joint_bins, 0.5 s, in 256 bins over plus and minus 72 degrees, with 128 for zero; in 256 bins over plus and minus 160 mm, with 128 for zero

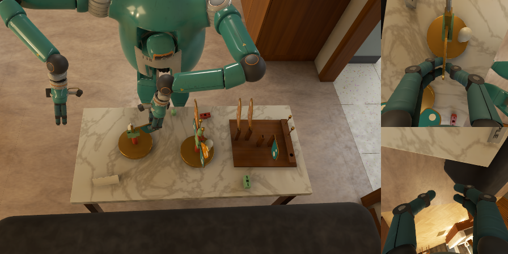R joints 90 94 -95 129 63 -61 43, 429 -358 153, 41 -12 -91, 86 40 33, 35, tips 0 -26 145, 12 26 147, -12 25 147. L joints 96 46 -87 113 80 -61 113, 414 5 138, 16 -25 -95, -92 -38 -6, 0, tips 0 8 145, 12 -8 147, -12 -8 146. Torso joints 481. Base. Camera 1024 142 1193, -50 2 -86, -7 100 6

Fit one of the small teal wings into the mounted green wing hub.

128 128 128 128 128 128 128 70 128 128 128 128 128 128 128 128 128 124 126 126 129 120 130 135 0 128 128 128 128 128 128 128 128 128 128 128 128 128
